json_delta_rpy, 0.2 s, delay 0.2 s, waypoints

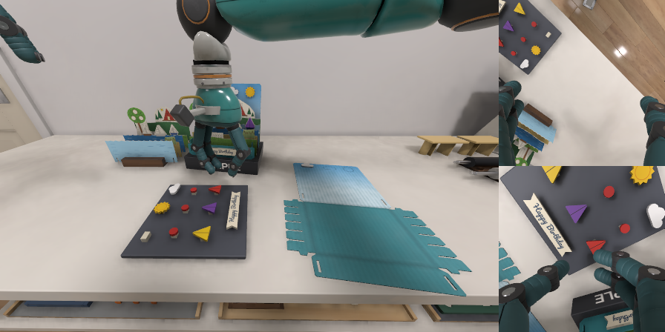R 490 -45 80, -1 -1 -100, 67 74 -2, 26, tips 0 -22 146, 12 21 146, -12 21 147. L 437 221 272, 0 0 -100, -42 91 0, 126, tips 0 75 145, 12 -74 147, -12 -74 147. Base. Head -15 30. Camera 195 -23 249, 84 -22 -50, -26 -97 0

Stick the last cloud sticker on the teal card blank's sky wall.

{"right": {"position": {"x": 32.6, "y": 84.5, "z": 0.0}, "rotation": {"roll": 0.6, "pitch": -0.1, "yaw": 22.4}, "thumb": {"thumb_x": 0.0, "thumb_y": -0.1, "thumb_z": 0.0}, "index": {"index_x": 0.0, "index_y": 0.0, "index_z": -0.1}, "middle": {"middle_x": 0.0, "middle_y": 0.1, "middle_z": -0.1}}, "left": {"position": {"x": -0.8, "y": 0.6, "z": -0.3}, "rotation": {"roll": -0.6, "pitch": -0.7, "yaw": -0.3}}, "base": {"forward": -0.7, "left": 0.2, "turn_left": 0.0}, "head": {"pan": -0.2, "tilt": -0.2}}
